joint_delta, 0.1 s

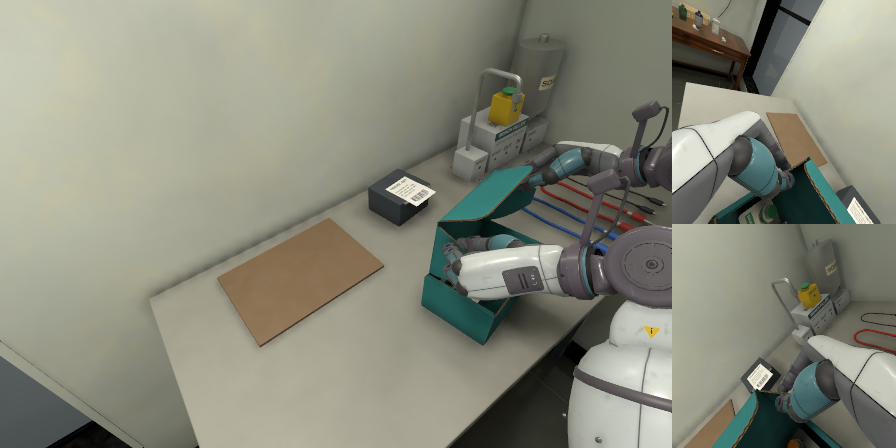R joints 58 13 -15 103 13 -75 92, 888 -112 1043, 52 68 -52, 68 -69 -22, 0, tips 21 48 153, 25 67 155, 9 55 79. L joints 59 14 -32 111 -14 -97 127, 831 104 1043, 79 -31 -52, -23 -95 22, 0, tips 23 -45 154, 25 -67 156, 9 -56 79. Torso joints 469. Base. Camera 581 455 1471, 66 -35 -67, -54 -84 -8

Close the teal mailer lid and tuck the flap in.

R501498488504495483573500t503505498i502490497m500500500 L493472511492487499544501t501490497i501511497m500500500 B500500500
